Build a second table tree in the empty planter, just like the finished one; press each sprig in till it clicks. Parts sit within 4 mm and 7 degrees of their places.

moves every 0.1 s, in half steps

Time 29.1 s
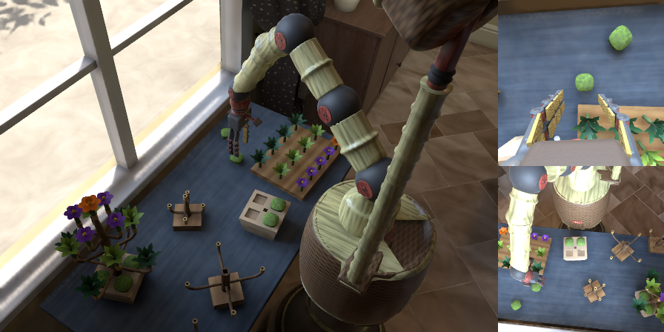C549 R499820560500600498553501585074e537665513

R490528520
R495516509
hold
hold
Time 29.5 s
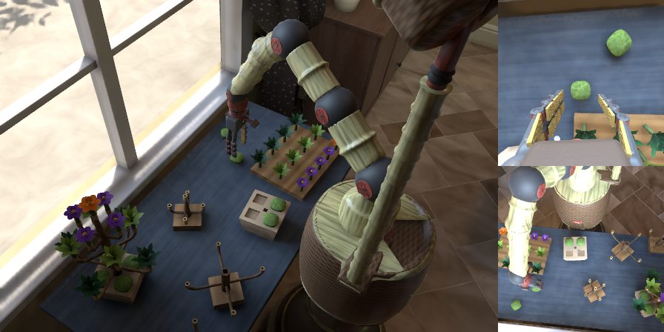C549 R497824564500600499553500585074e536670516

R501496497501500502500
hold
hold
hold
hold
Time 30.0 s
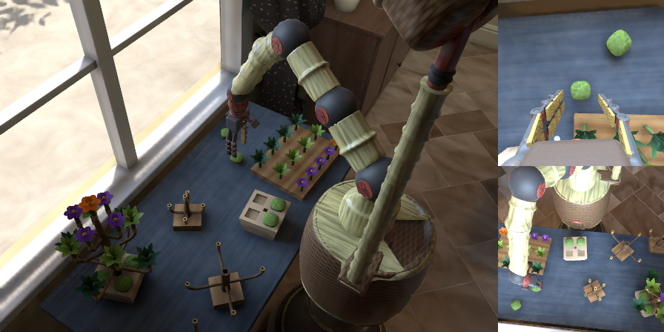C549 R497824564500600500553501585074e536669516

hold
hold
hold
R498496496
hold
hold
R501496497
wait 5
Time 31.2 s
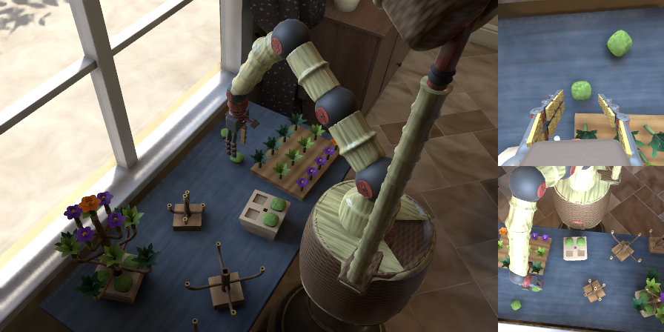C549 R497824564500600500553501585074e536669515

R502512499
R502530499
R504552498502498499500
R502556499502498499500
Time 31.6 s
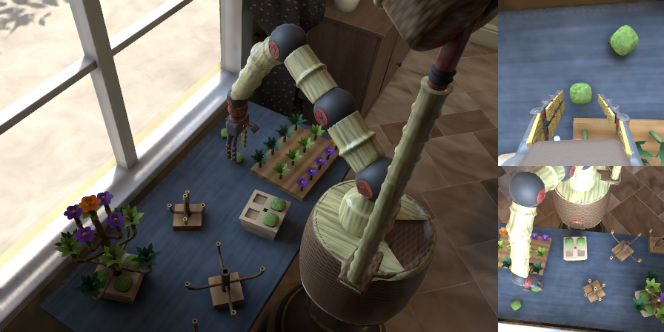C549 R497832564500600500553500585074e534674517

R501548497
R501530497
R503512496
R503502496
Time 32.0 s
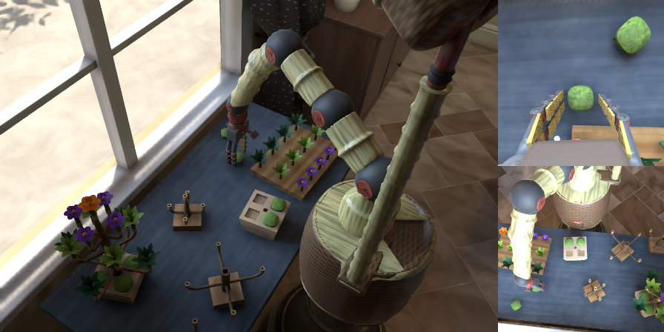C549 R497838564500600500553500585074e532680519

hold
R499496498500500500476
hold
hold
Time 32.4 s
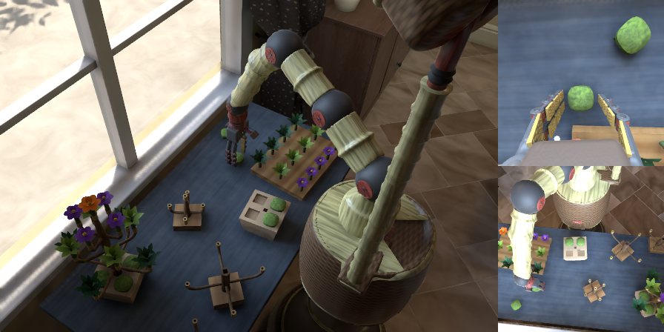C549 R497838564500600500553500585072e532680519

hold
hold
hold
hold
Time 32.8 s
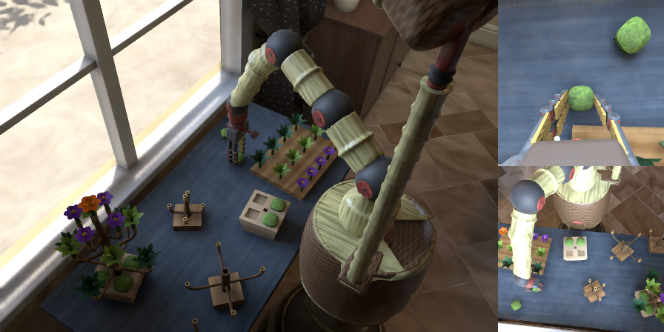C549 R497838564500600500553500585053e532680519

hold
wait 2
R501482497
R500464496
R495440480500498500500
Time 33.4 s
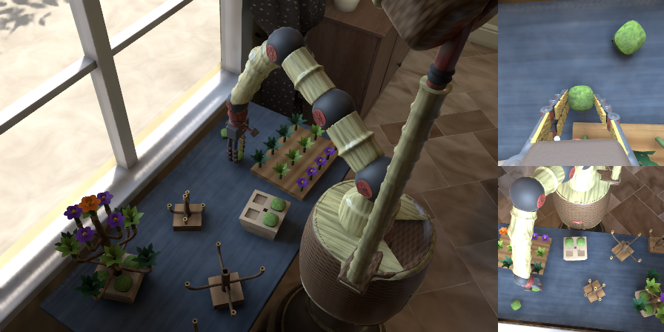C549 R497834563500600500553500585053e533677518

R492426461
R492422437500496500500
R492430419500496500500
R499440405499496498500
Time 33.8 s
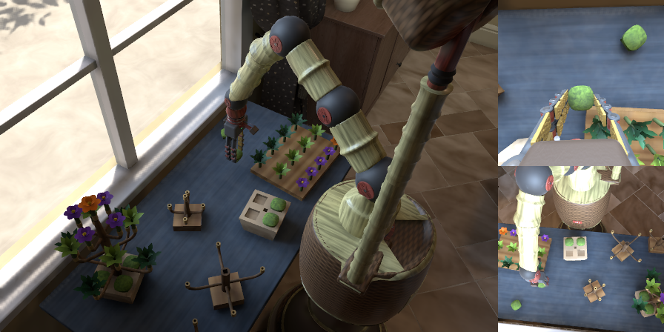C549 R495820550500600501550499586053e534663509

R504448403499496498500
R513456398497494499500
R519460397497494499500
R525464399498494501500
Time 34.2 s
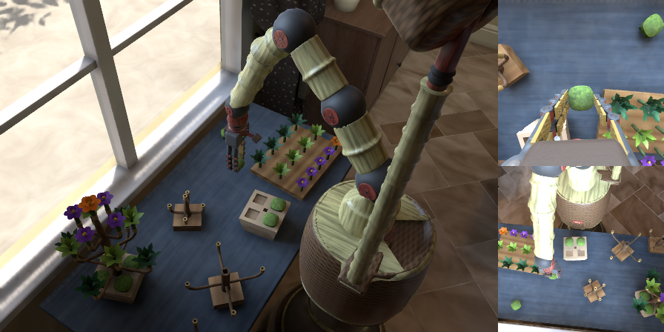C549 R498811529500600501547499588053e535651496

R528468398
R531474398498496501500
R531476398499496498500
R533482398499494498500
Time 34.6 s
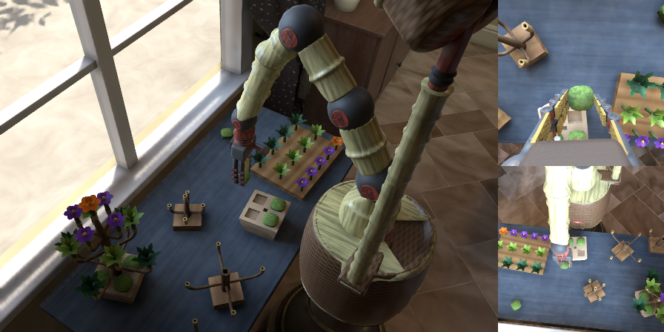C549 R504806508500600501544499590053e537642484

R533486398497494499500
R532494400498496501500
R531500407498496501500
R526508421
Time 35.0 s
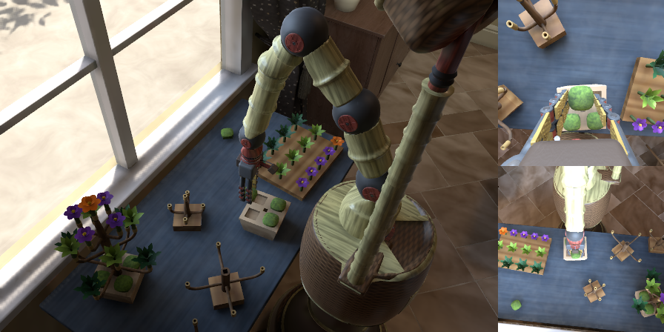C549 R509806488500600501541499591053e538637473

R521514439497498499500
R516516459
R510514475
R507506488
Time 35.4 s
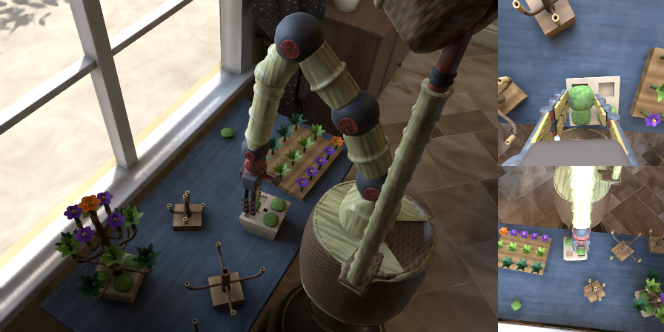C549 R512809480500600500541500591053e534638469

hold
hold
hold
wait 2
R501498502
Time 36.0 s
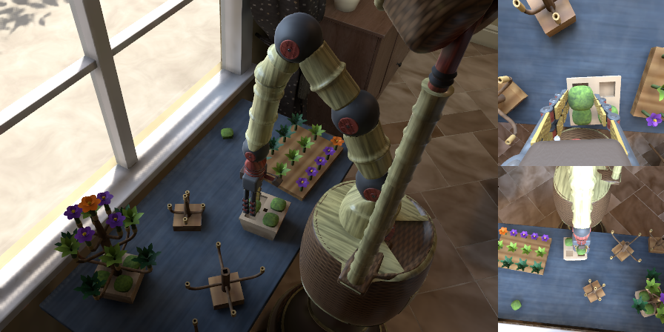C549 R512809480500600500541500591053e534638469

R502498504
hold
hold
hold
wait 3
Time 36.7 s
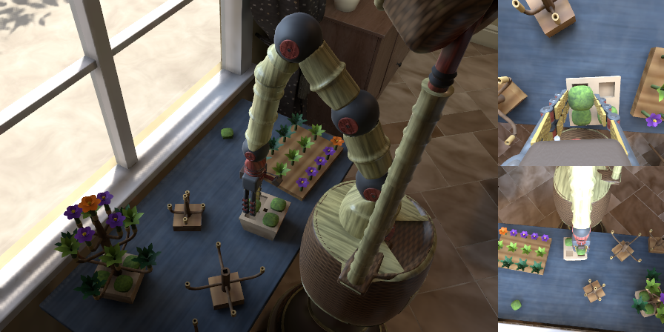C549 R512810480500600500541500591053e534639470

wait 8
R503498501
hold
hold
hold
hold
R503510496497498508500
R503522496494498516500
R504530498493500519500
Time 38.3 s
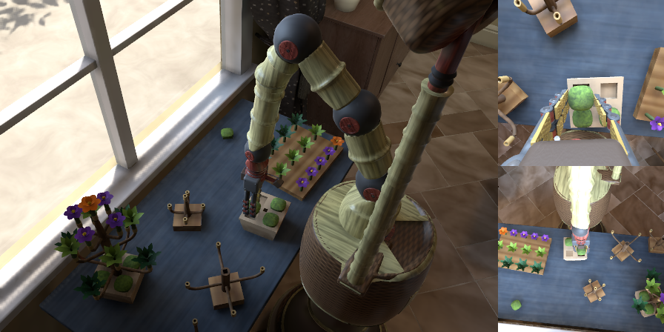C549 R512812480496600498540503592053e535640471

R503528501495500518500
R506526499
R508520498498500505500
R509510500
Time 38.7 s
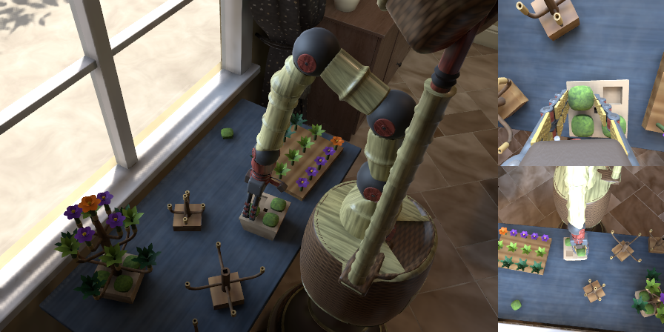C549 R512816480488599496540508591053e545648469

R512504503499500498500
R512498501503500492500
R506500499505500487500
R502506499507498483500
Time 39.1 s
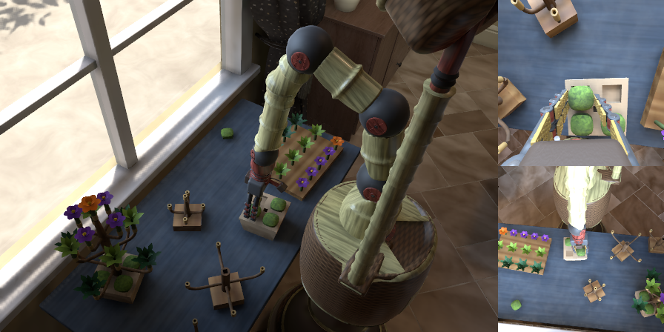C549 R513817480493600498540505591053e538646471

R497510499506498486500
R500512500505500491500
R502514499
R502512499
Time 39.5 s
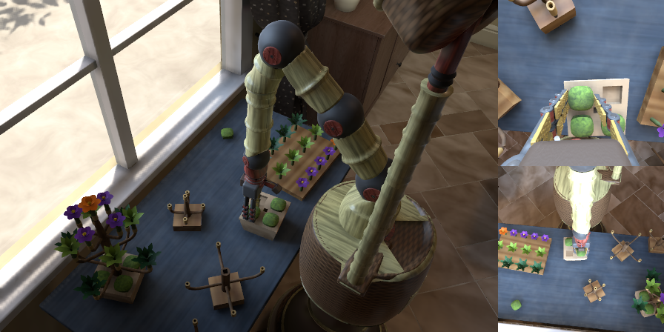C549 R512819480499600500541500591053e525646474

hold
hold
hold
R504500498500498500510
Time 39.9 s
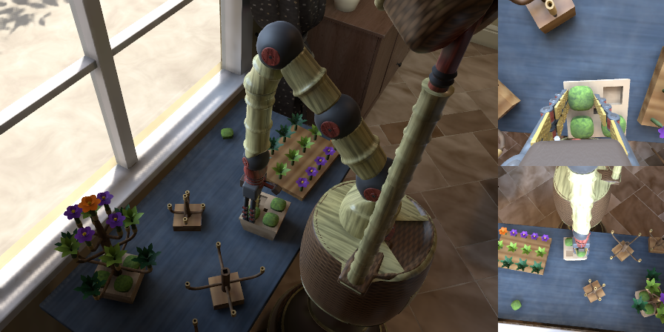C549 R512820480499600500541500591053e524647474

R504500498500498500507
hold
hold
hold
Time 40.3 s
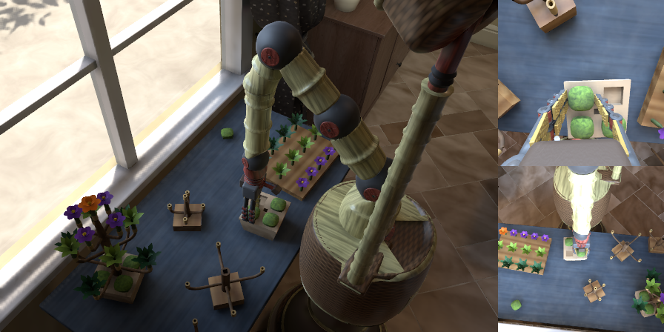C549 R512820480499600500540500592060e524647474

R504498500
hold
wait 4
R506500499
hold
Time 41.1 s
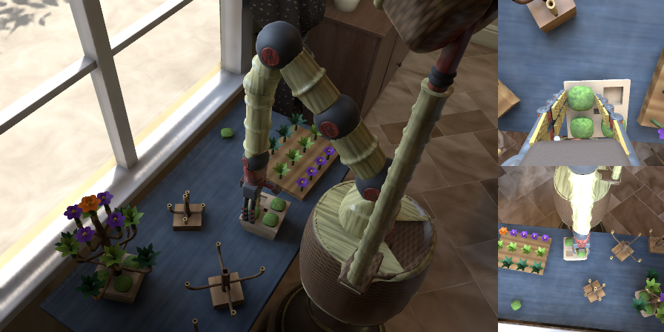C549 R512820480499600500540500592060e524647474

R506500499
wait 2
R504484498
R503466501499498503514
R500444518
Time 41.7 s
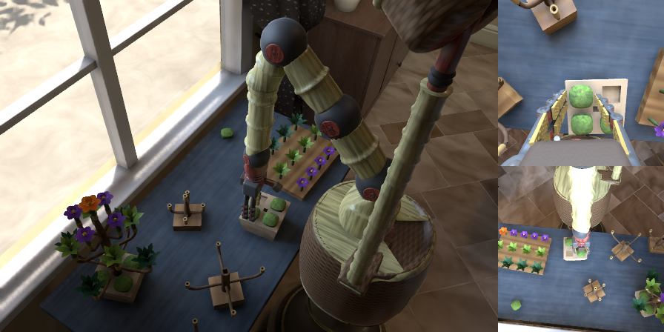C549 R512815480498600500539501592060e527644473

R498432537500496500500
R492436566501492497500
R484448590501488497500
R479466603500486500500
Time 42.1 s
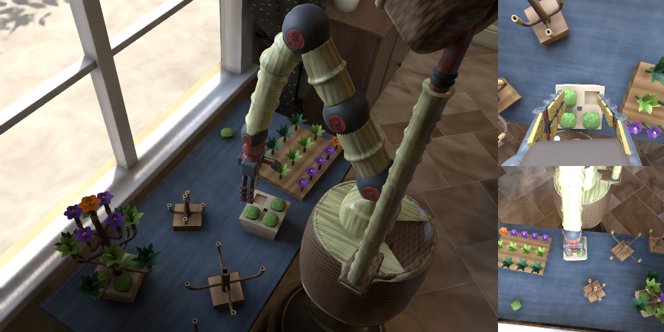C549 R509804494499600500533501594073e539636475

R475478610500486500500
R477490609502484499500
R477496609502484499500
R479502608502484499500
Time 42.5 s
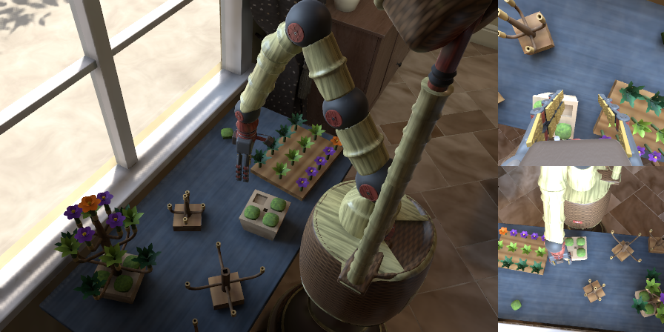C549 R504802517499600499523501597074e541639485

R477506609503486501500
R477508609503484501500
R478510606503484501500
R478514606502484499500
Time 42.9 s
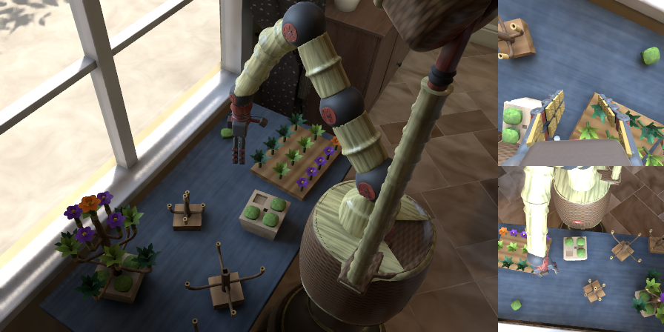C549 R499804539499600499511501599074e541646496

R478516606502486499500
R476518607501486502500
R476518607501484502500
R477520604503484501500
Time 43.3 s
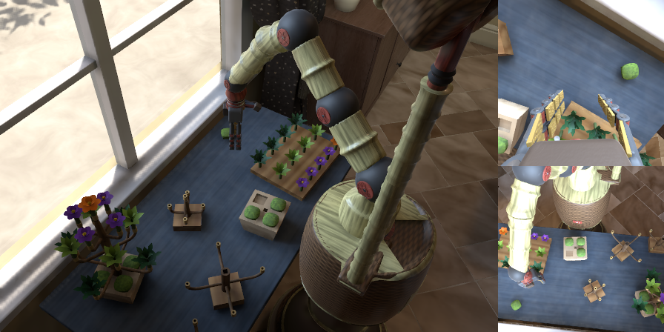C549 R494809562500600498500502600074e539658508

R477520604503484501500
R476524603503484501500
R478526602503486501500
R478532597503486501500
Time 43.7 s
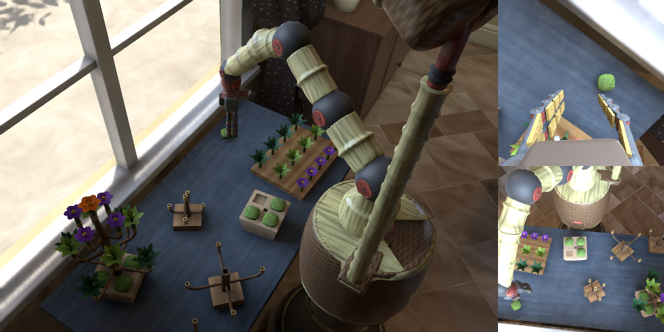C549 R490814583500600499490501599074e537673519

R480534592503488501500
R481536576503490501500
R486532558
R491526536
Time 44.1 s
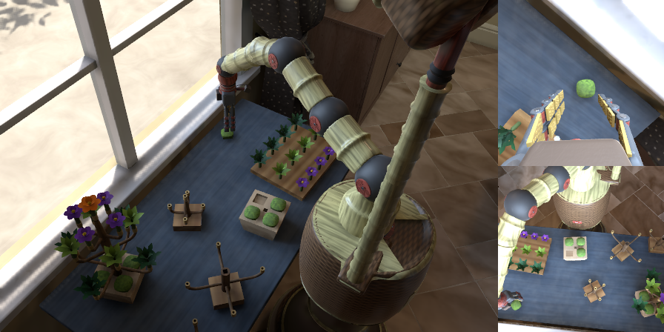C549 R486822599500600499484501599074e536691527

R494518520
R497510508503498501500
hold
R499496498
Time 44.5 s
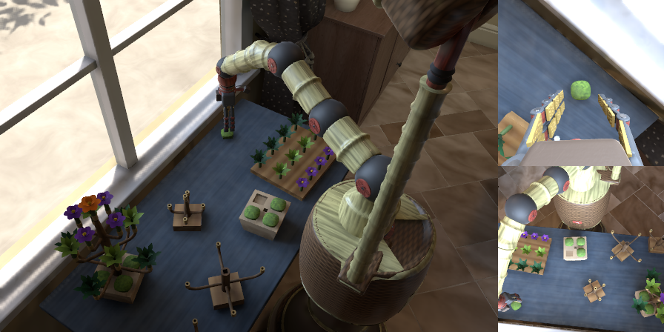C549 R486825601500600499483501599074e535696529

hold
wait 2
R498494496
R497492495
R497492495
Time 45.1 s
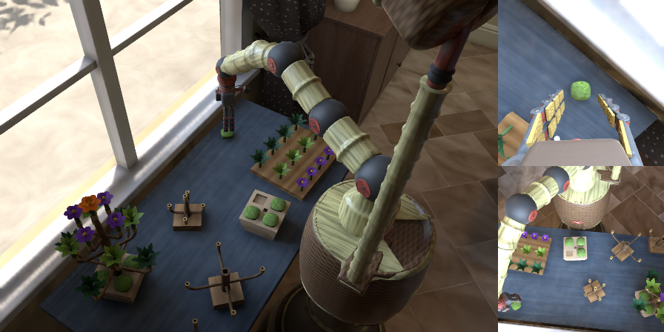C549 R485824601500600500483500599074e535695528

hold
hold
hold
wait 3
R501512497
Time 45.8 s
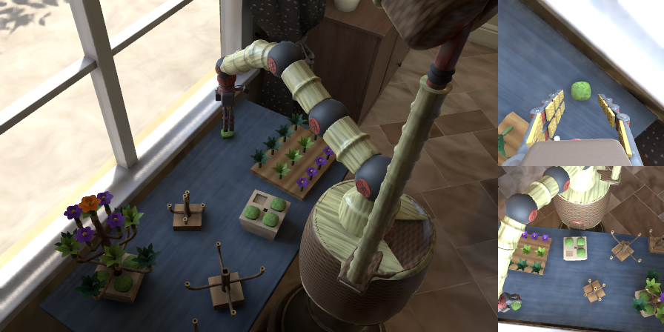C549 R485824600500600500483500599074e535695528

R502530499
R504552498500502500500
R502558499
R503548496
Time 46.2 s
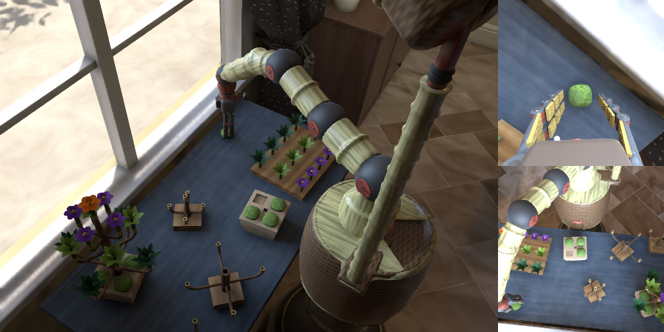C549 R485835601500600499484501599074e534703530

R502530495
R501510497503500501500
R501502497
hold
R501496497500500500476
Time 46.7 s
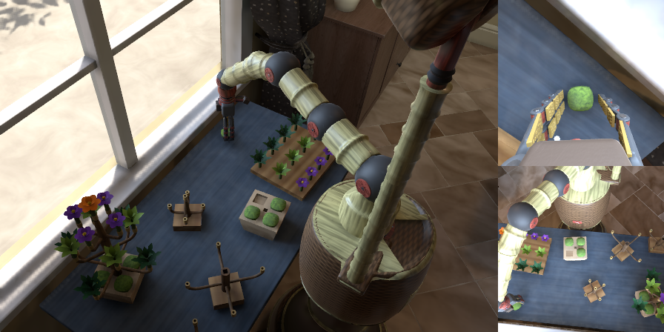C549 R485838601500600500484500599074e534706531

hold
hold
hold
hold
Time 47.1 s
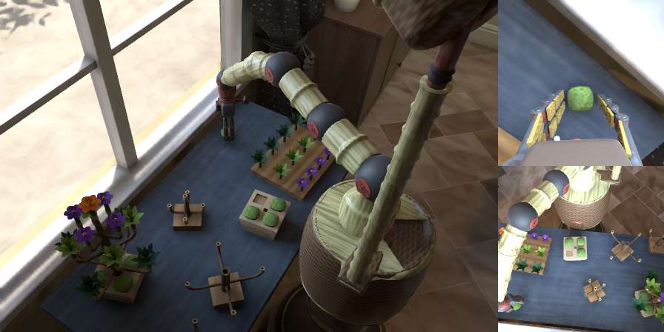C549 R485838601500600500484500599069e534706531

hold
hold
hold
hold
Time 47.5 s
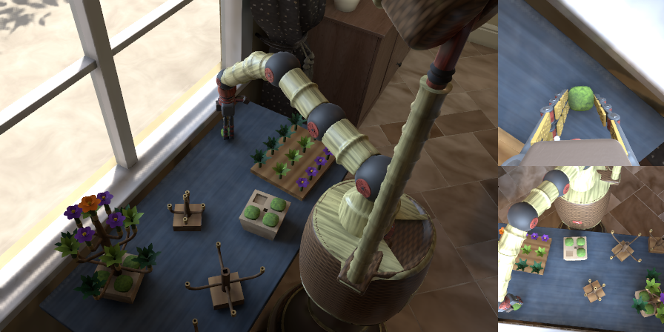C549 R485838601500600500484500599053e534706531

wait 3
R500480496
R501464493
R506438480500504500500
R513426458500506500500
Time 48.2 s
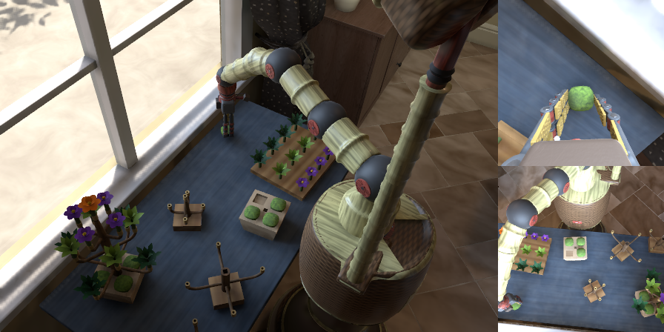C549 R486832599500600500485500599053e534699529

R519424433500510500500
R525434414500514500500
R529446404499516498500
R530452401499518498500
